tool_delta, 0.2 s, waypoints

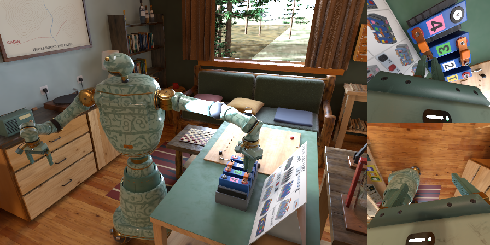R -815 754 1164, 1 100 9, -98 0 17, 110. L 274 646 917, 0 100 1, -46 0 89, 15. Base. Camera 802, -1 41 91, 100 2 0

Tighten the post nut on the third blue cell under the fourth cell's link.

R500500500500499500500 L500500510500500471500 B500500500
